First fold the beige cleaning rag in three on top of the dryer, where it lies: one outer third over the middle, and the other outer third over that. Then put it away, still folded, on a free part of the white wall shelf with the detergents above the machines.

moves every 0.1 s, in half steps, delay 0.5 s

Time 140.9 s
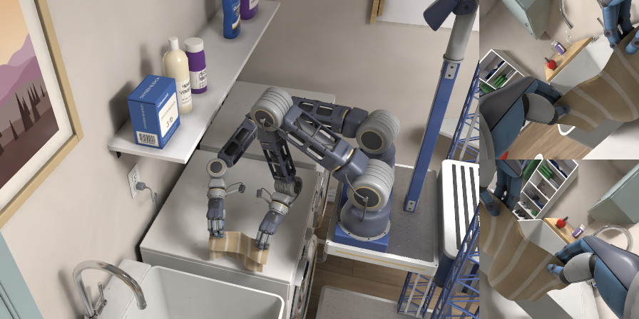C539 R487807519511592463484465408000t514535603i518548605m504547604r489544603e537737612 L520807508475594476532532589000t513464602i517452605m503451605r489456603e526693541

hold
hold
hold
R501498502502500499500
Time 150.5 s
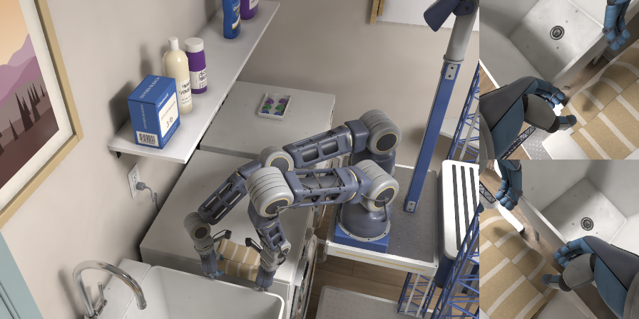C539 R485834516535581546488553416034t512516605i517563605m504563605r490563603e531742553 L521834505500580559527443577033t512484604i518438605m503438605r489438602e519706479

R504502502t500498500i500502500m500502500r500503500 L501504502496500501500t500502500i500498500m500498500r500497500
R504500502496500501500 L502500503496500501500
R503500505494500502500t501495500i500504500m500504500r500504500 L504500507494500502500t500504500i500496500m500496500r500496500
R504500507494500502500 L504500507494500502500t500505500
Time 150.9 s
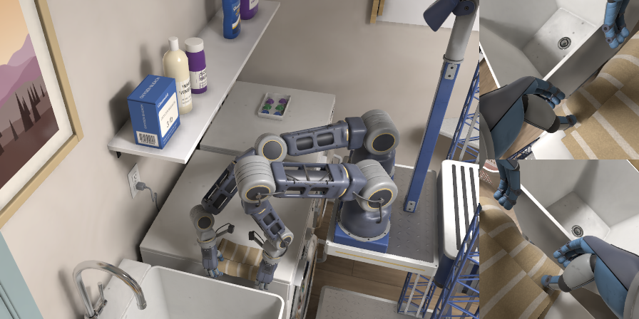C539 R485839517529591530485535408036t512515605i517564605m504564605r490564603e529741563 L521839507495590542530461587033t512484604i518438605m503438605r489438602e514711492

R506500508494500502500t500496500 L504500507494500502500t500506501
Rt500497500 L503500505
Rt499498500
hold
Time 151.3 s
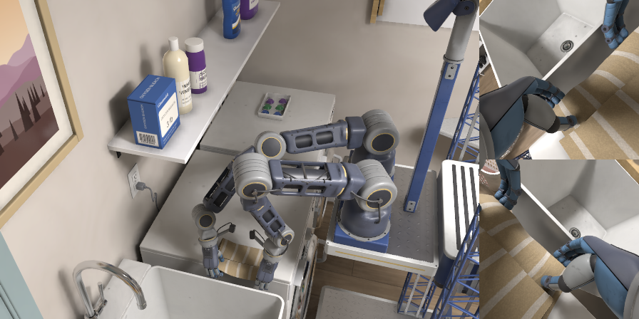C539 R485840518529592527485532406039t513514605i517565605m503565605r490566603e529741565 L521840507494592540530464588035t513484604i518436605m503436605r489435602e513712496

Rt499500500
Lt499499500
Rt499501500
Lt499498500
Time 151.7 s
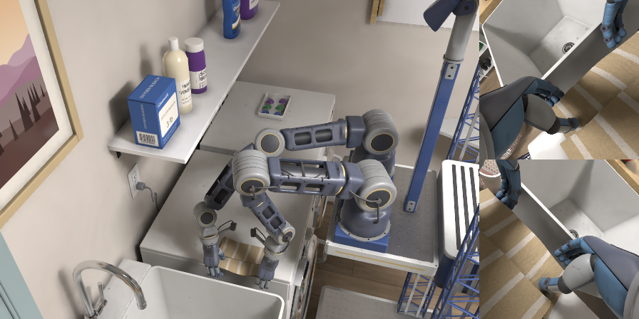C539 R486840519528593524485529406046t513509604i518568605m503568606r490568603e529740568 L522840508493593537531467589044t513490605i518434605m503433605r489433602e512713499

R501500502502500499500t500503500i500499500m500499500r500494500 L502500503503500501500t500497500i500501501m500501500r500505500
R502500503506500498500t500509499i500495499m500497499 L503500505506500498500t500490499i500504500m500502500
R502500503509500499500t499505500i500495500m500495500 L503500505508500497500t500495500i500504500m500505500r500503500
R504498502509500499500t499505500i500496500m500495500 L503500505511500498500t500497500i500501500m500501500r500503500
R504498502508500497500t499504500i500496500m500495500r500497500 L502500503511500498500t500492499i500504500m500502500r500504500
R502498503508500497500t500504500i500496500m500496500 L503500505508500497500t500496500m500504500r500502500
R502496503506500498500t500504500i500496500m500495500r500495500 L502496503506500498500t500496500i500505500m500505500r500503500
R502492503t500504500i500496500m500496500 L501492502t500497500i500504500m500505500
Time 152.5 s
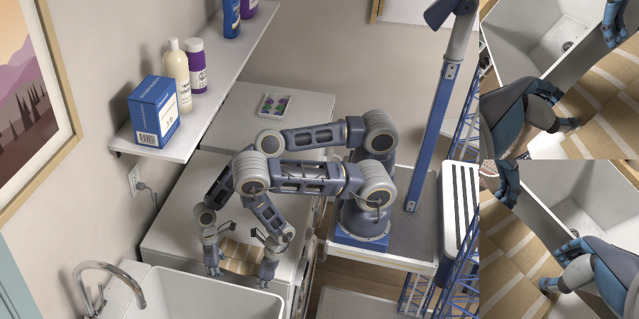C539 R486840519529592527485532407041t513512604i517565605m503566605r490563603e529741566 L522840509494592539530464588038t513486604i518436605m503435605r489438602e513713496

R501488502t500504500i500496500m500495500r500495500 L503488501500500500500t500496500i500504500m500505500r500505500
R501484502498500501500t500504500i500496500m500496500 L502486499497500499500i500504500m500505500
R503484501496500501500t500504500i500496500m500495500r500495500 L502486499496500501500t499496500i500504500m500505500r500505500
R501486502496500501500t500504500i500496500m500496500 L503486501495500503500t499496500i500504500m500505500
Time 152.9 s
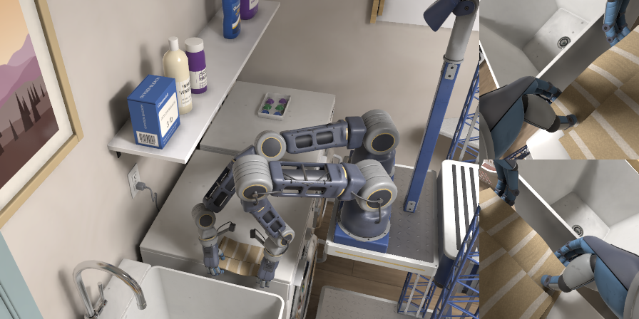C539 R486840520531589533485538409031t513516604i517560605m504560605r490560603e529741563 L522840510496589545529458586030t513482604i518440605m503439605r489441602e514712492

R501490502494500502500t500504500i500496500m500495500r500494500 L504490502495500503500t500496500i500504500m500505500r500506500
R502494503492500503500t500504500i500496500m500495500r500494500 L502494503494500502500t500496500i500505500m500505500r500506500
R502496503492500503500t500505500i500496500m500495500r500494499 L504496502492500503500t500496500i500505500m500505500r500506500
R503498501494500502500t499505500i500496500m500495500r500494499 L503498501494500502500t500496500i500505500m500505500r500506500
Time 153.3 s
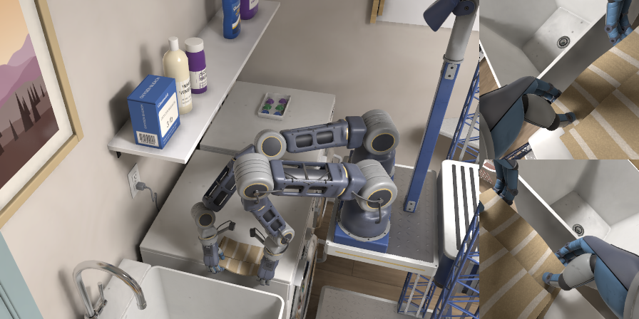C539 R486837521530590532485537408020t513521604i517554605m504554605r490554603e529738564 L522837510496589545529458586019t513478604i518446605m503446605r489446602e514709493

R501498502t499505500i500496500m500495500r500494500 L503498501496500501500t500496500i500505500m500505500r500506500
Rt500505500i500495500m500495500 Lt500496500i500505500m500505500r500506500
Rt500505500i500495500m500495500r500495500 Lt500496500i500505499m500505500r500505499
Rt500505500i500495500m500495500 Lt500496500i500506499m500506500
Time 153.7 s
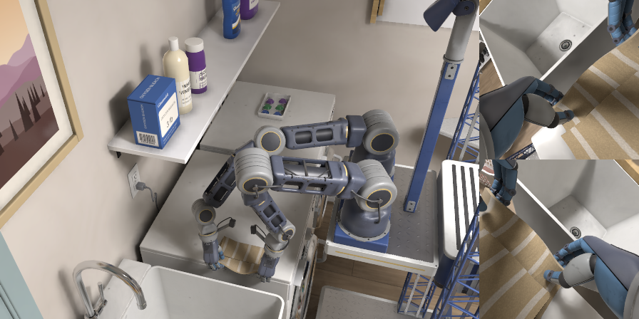C539 R486836521529591528485533407011t513525604i517550605m504548605r490548603e528737568 L522836510494591541530462588010t513473604i518450605m503451605r489452603e514709497

Rt500507500i500494499 Lt500495500
Ri500494498 Lt500493499
Rt501513496i499493497m500494497 Lt501491498m501504498
Rt502521492i499489496m501492496 Lt502483494i499509496m501506496
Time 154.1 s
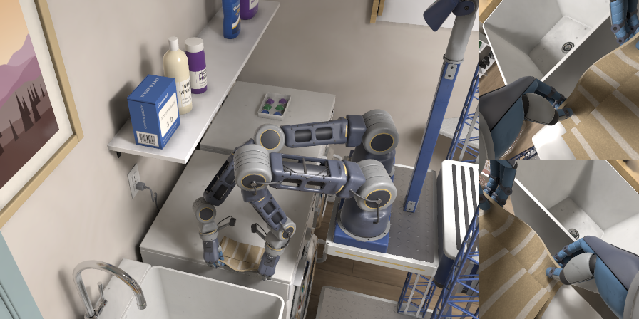C539 R486836521529592526485531406001t512531605i517545606m504543606r490542603e528737568 L523836510494592539530465589000t513469604i518456606m503457606r489459603e513709499

Rt503526489i498486494m501490495 Lt503477490i498513494m501508495
Rt503526489 L502500499t503476490i498514494
Rt502527489i496486494
L502498499
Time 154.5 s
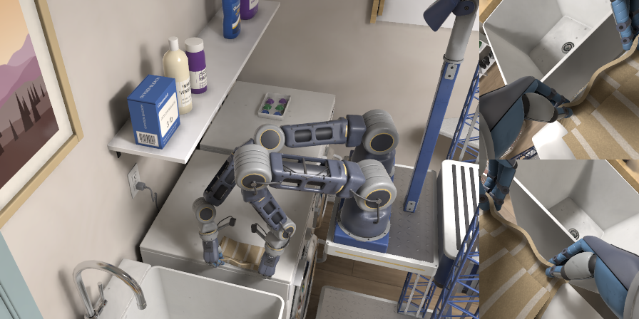C539 R486836521529592526485531406000t512531606i518543606m503541607r490539602e528737568 L523836510494592539530465589000t512469606i518457606m503460607r489461602e513709499

Rm502494496
hold
R501496502 L503496501
R498484501 L503484501
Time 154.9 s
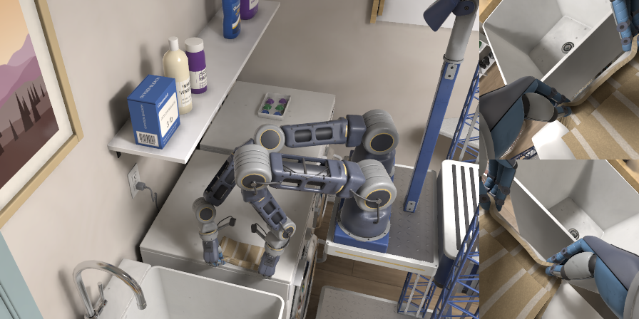C539 R486836521529592526485531406000t514532606i522542605m502538606r490539602e528737568 L522836510494592539530465589000t511467605i518458606m502461605r489461602e513709499

R497470502498500501500 L500470500
R492452503 L494452502498500501500
R489438505497500502500 L489438505497500502500
R484426508492500503500 L486428507494500502500
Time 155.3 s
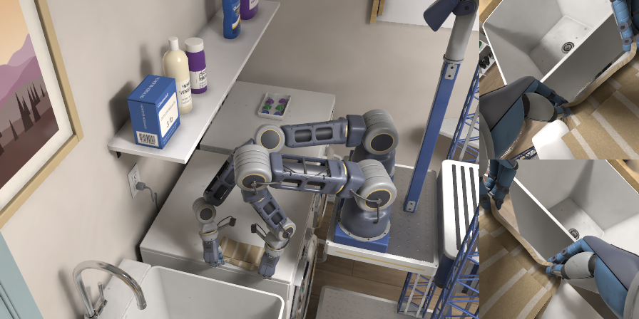C539 R486836521529592526485531406000t513533606i520542606m502539606r490539602e528737568 L522836510494592539530465589000t511467605i516458605m502461605r489461602e514708499

R481418508492500503500 L483420507492500503500
R480414506492500503500 L482414505492500503500e556408545
R481412503491500501500 L481414503491500501500e565410544
R480414499489500502500 L480416499489502502500
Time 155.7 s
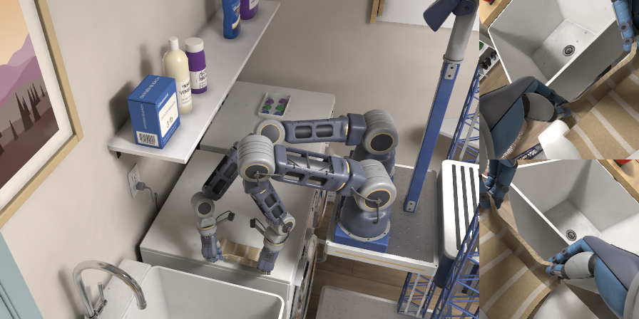C539 R484826521528593525484530406000t513533606i520542606m502539606r490539602e528730571 L521826510493592537530466589000t511467605i516458605m502461605r489461602e517697502

R480416494491500504500 L481418493491500504500
R481420486492500503500 L483422485492500503500
R483430478492500503500 L484430479492500503500
R488446474492500503500 L488446474492500503500
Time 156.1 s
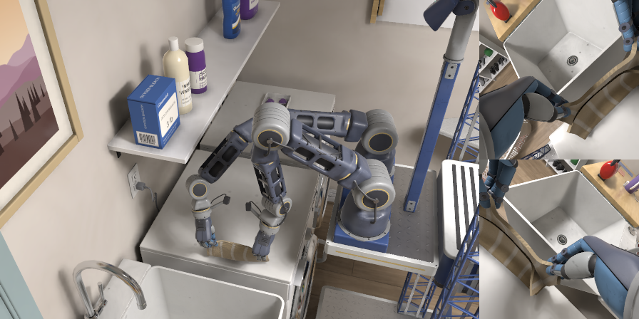C539 R479806522526595518484522404000t513533606i520542606m503539606r490539602e530720575 L515806511491595531531473591000t511467605i516458605m502461605r489461602e530677512

R490460473494500502500 L491462472494500502500
R487466473495500503500 L493478476496500501500
R502498499500500500500 L504504502500500500500
hold
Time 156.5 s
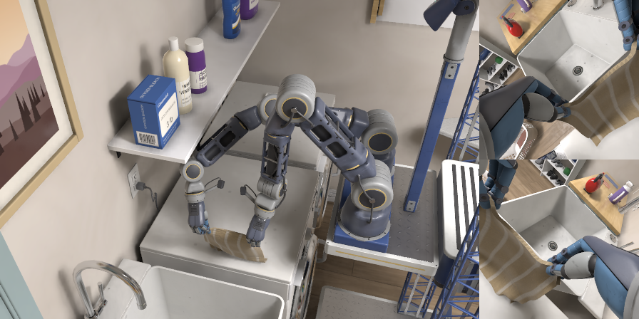C539 R475792519525596512483517403000t513533606i520542606m503539606r490539602e531713576 L511792508489596526532479592000t511467605i516458605m502461605r489461602e545663518

hold
hold
L502498499
R500498500
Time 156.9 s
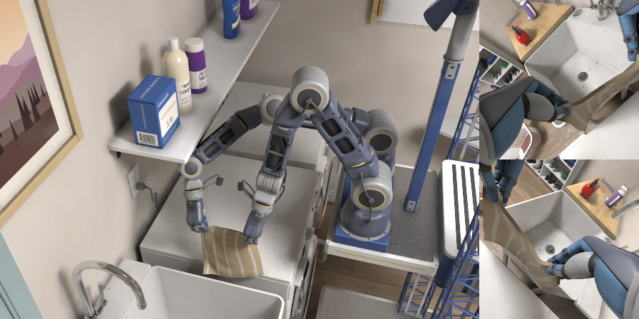C539 R475790518526596511484515403000t513533606i520542606m503539606r490539602e531713575 L511788506489597524532481593000t511467605i516458605m502461605r489461602e549660518

hold
hold
hold
R503498501
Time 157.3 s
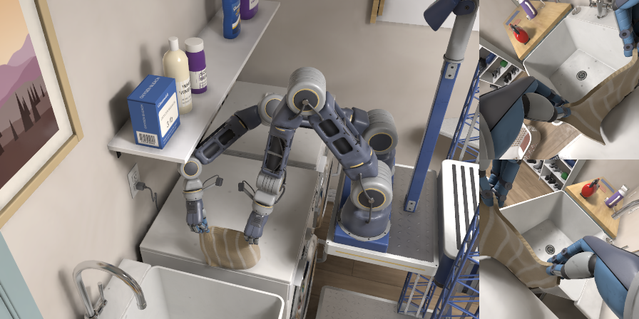C539 R475790518526596511484515403000t513533606i520542606m503539606r490539602e531713575 L510788506489597523532481593000t511467605i516458605m502461605r489461602e548660518

hold
hold
L503498501
hold
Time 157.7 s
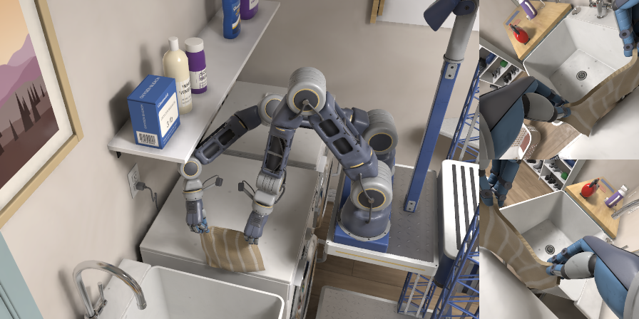C539 R475790518525596511484515403000t513533606i520542606m503539606r490539602e531714575 L510788506489597523532481593000t511467605i516458605m502461605r489461602e548660518

hold
hold
hold
hold
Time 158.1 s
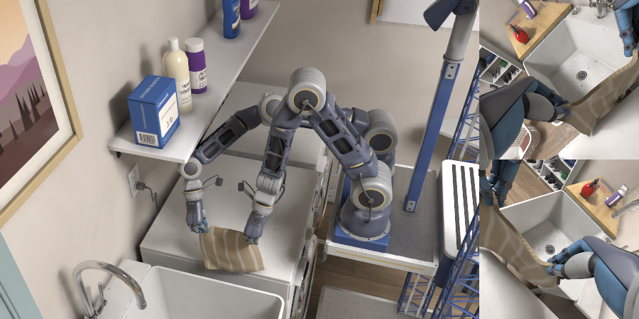C539 R475790518525596511483515403000t513533606i520542606m503539606r490539602e531713575 L510788506489597523532481593000t511467605i516458605m502461605r489461602e549660518

hold
hold
hold
hold
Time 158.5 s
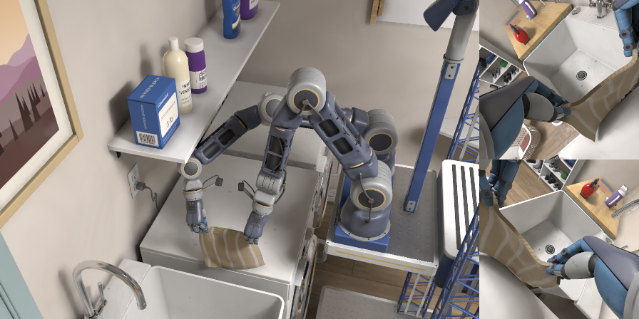C539 R475790518525596511483515403000t513533606i520542606m503539606r490539602e531713575 L510788506489597523532481593000t511467605i516458605m502461605r489461602e549660518

hold
hold
hold
hold
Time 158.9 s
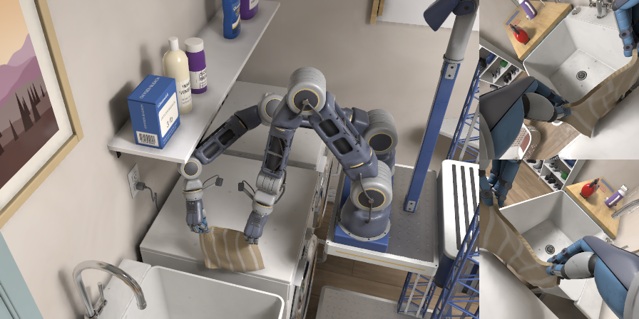C539 R475790518525596511483515403000t513533606i520542606m503539606r490539602e531713575 L510788506489597523532481593000t511467605i516458605m502461605r489461602e549660518

hold
hold
hold
hold
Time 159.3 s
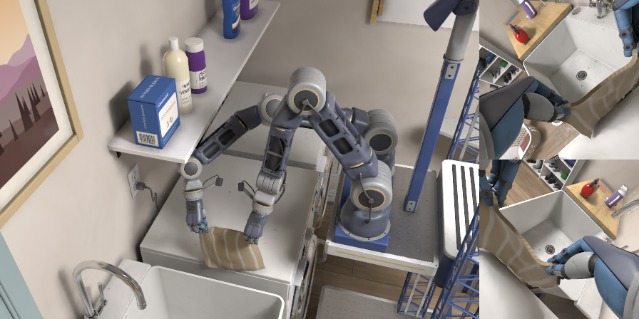C539 R475790518525596511484515403000t513533606i520542606m503539606r490539602e531713575 L510788506489597523532481593000t511467605i516458605m502461605r489461602e549660518

hold
hold
hold
hold
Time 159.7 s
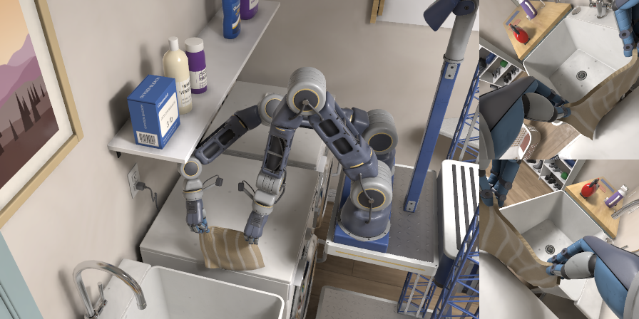C539 R475790518525596511484515403000t513533606i520542606m503539606r490539602e531713575 L510788506489597523532481593000t511467605i516458605m502461605r489461602e549660518

hold
hold
hold
hold
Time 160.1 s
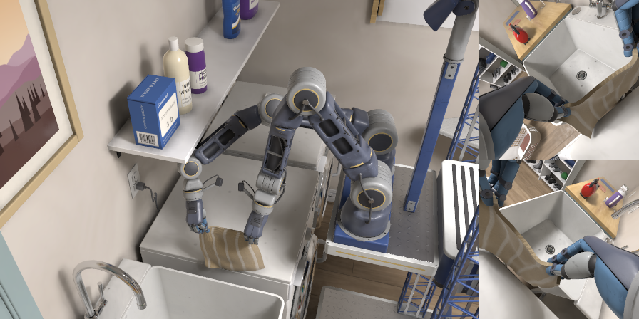C539 R475790518525596511484515403000t513533606i520542606m503539606r490539602e531713575 L510788506489597523532481593000t511467605i516458605m502461605r489461602e549660518

hold
R502498499498500501500 L504500499498500501500
R503500493489500505500 L513508498488500503500
R506500487478500510500 L521514496478500507500
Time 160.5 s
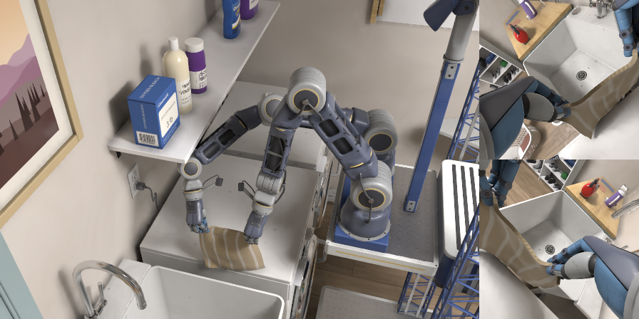C539 R475790518525596511484515403000t513533606i520542606m503539606r490539602e531713575 L510788506489597523532481593000t511467605i516458605m502461605r489461602e549660518

R501498480473500510500 L514510488475500509500
R495498477473500510500 L501502480474500508500
R489498476475502509500 L495500474476500507500
R490498478478502507500 L495502474478500507500
R492506481482500505500 L497508478480500506500
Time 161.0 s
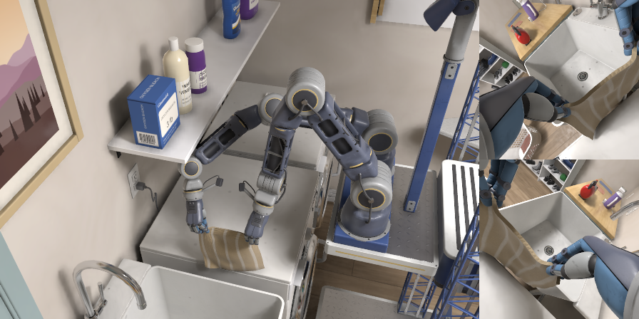C539 R475791516523597505483509402000t513533606i520542606m503539606r490539602e531714579 L512790505487598517532487594000t511467605i516458605m502461605r489461602e546663521

R492514488484500505500 L499516484483500504500
R496526498491500504500 L502526496489500502500
R501536512495500503500 L507536510494500502500
R508540526495500503500 L514542524
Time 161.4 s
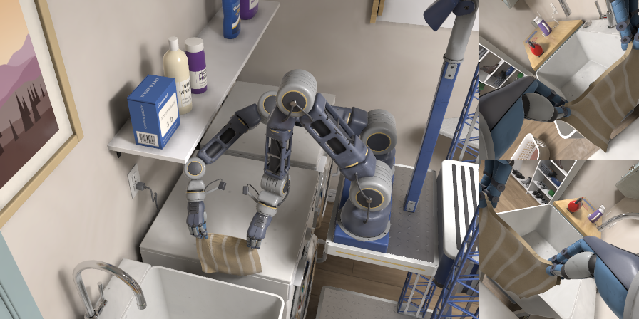C539 R473791510516597484483487402000t513533606i520542606m503539606r490539602e530719584 L511791500481598498532509594000t511468605i516458605m502462605r489461602e541668526

R513542542495500503500 L518544538496500501500
R517544558497500502500 L522544555494500502500
R521544572497500502500 L527544571
R527548581495500503500 L533546579496500501500
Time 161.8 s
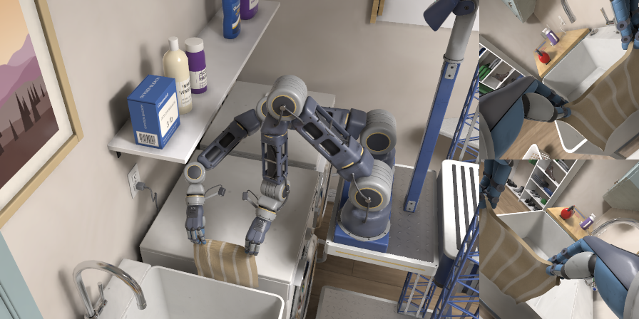C539 R473795508514596477484480403000t513533606i520542606m503539606r490539602e530726587 L510795498479597489532517593000t511468605i516458605m502462605r489461602e535676531

R528550587495500503500 L535550585496498501500e500562569
R531552590494500502500 L536554587494498502500e505566569
R531552590492500503500 L536554587492500503500e511570572
R530554588491500504500 L536554587489500502500
